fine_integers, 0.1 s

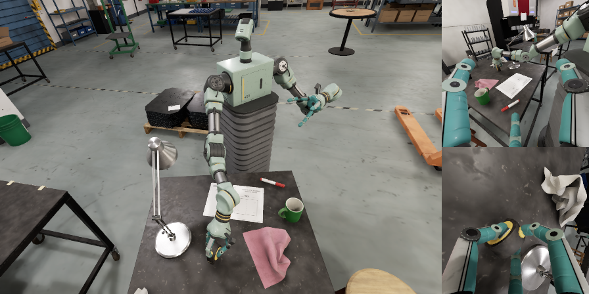R 647 -588 935, 29 -52 -80, -56 -77 30, 27, tips 0 -24 145, 15 9 143, -20 12 145. L 378 96 1207, 5 -99 -11, -92 -9 39, 142, tips 0 82 147, 71 -41 147, -71 -41 147. Camera 1009 -691 1819, -67 34 -66, 50 87 -6
64664,-58755,93467,25238,-6958,6044,2721,0,-2391,14542,1538,890,14344,-1959,1233,14521,37788,9558,120715,14998,-9369,8990,14210,0,8202,14656,7110,-4105,14652,-7110,-4104,14652

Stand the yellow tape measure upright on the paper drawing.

64180,-58500,93555,25329,-6744,6088,1237,0,396,12959,-962,-610,12544,1041,-1267,12121,37775,9594,120720,14987,-9373,9003,14210,0,7802,14656,6710,-3905,14652,-6710,-3904,14652
